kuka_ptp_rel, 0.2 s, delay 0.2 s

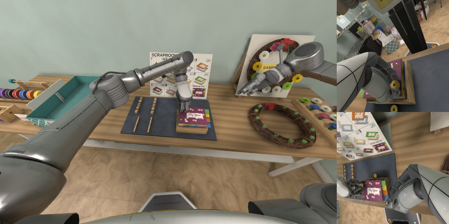R joints 49 87 -54 81 -45 78 -134, 544 -375 236, -38 86 -35, 57 -8 -82, 5, tips 16 35 135, 17 66 135, 7 47 80, -11 44 71. L joints 81 11 -60 65 112 -100 -92, 578 -103 104, 0 -1 -100, 96 28 0, 18, tips 16 -32 134, 26 -65 135, 7 -67 135, -11 -46 60. Torso joints 673. Base. Head -3 48. Camera 135 -8 569, 67 -3 -75, -5 -100 0

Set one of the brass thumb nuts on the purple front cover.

R: GRIP(5.4)
L: GRIP(26.1)
L: SET_thumb({thumb_x -0.8, thumb_y 5.1, thumb_z 0.6})
L: SET_index({index_x 0.2, index_y -5.4, index_z 0.0})
L: SET_middle({middle_x -0.1, middle_y -6.5, middle_z 0.1})
